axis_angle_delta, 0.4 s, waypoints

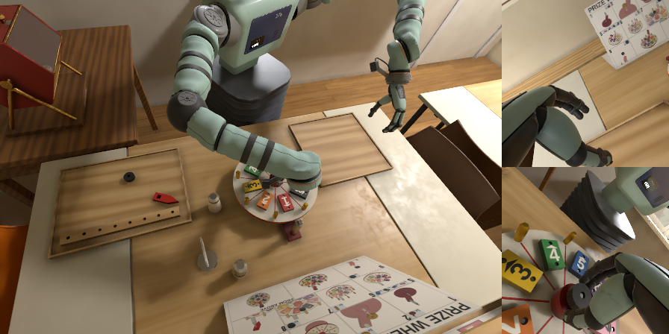R 491 -290 99, 0 0 -100, -80 60 0, 39, tips 13 13 105, 18 65 105, 4 65 105. L 596 43 192, -9 -28 -96, -94 33 -1, 57, tips 13 -4 104, 18 -74 105, 4 -74 105. Base. Camera 685 -635 706, -37 42 -83, 68 73 7

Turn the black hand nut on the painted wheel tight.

right position: -0.1 0.0 0.0; rotation: -0.86 0.48 -0.17 0.3; gripper: 2.8; thumb: 0.0 0.6 0.0; index: 0.0 -0.5 0.0; middle: 0.0 -0.5 0.0
left position: 0.0 0.0 0.0; gripper: 5.8; thumb: 0.0 0.0 0.0; index: 0.0 0.0 0.0; middle: 0.0 0.0 0.0
base: 0.0 0.0 0.0
